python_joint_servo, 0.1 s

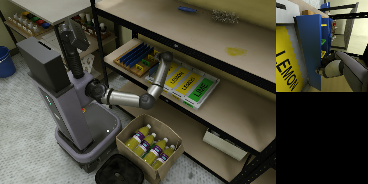R joints 111 74 91 91 124 66 93, 536 -261 676, 65 1 -76, -2 100 0, 1, tips 13 32 105, 17 46 105, 3 46 105, -11 41 103. Torso joints 297. Base. Camera -378 -817 1521, 52 43 -74, 64 -77 0
arm.servo_j([1.941, 1.287, 1.594, 1.593, 2.162, 1.156, 1.624])
arm.gripper.move(0.001)
arm.move_thumb(0.013, 0.032, 0.105)
arm.move_index(0.017, 0.046, 0.105)
arm.move_middle(0.003, 0.046, 0.105)
arm.move_ring(-0.011, 0.041, 0.103)
torso.move(0.297)
base.move(0.000, 0.000, 0.000)

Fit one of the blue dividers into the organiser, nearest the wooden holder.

arm.servo_j([1.932, 1.276, 1.599, 1.576, 2.174, 1.169, 1.610])
arm.gripper.move(0.000)
arm.move_thumb(0.013, 0.039, 0.103)
arm.move_index(0.017, 0.041, 0.104)
arm.move_middle(0.003, 0.044, 0.104)
arm.move_ring(-0.011, 0.042, 0.103)
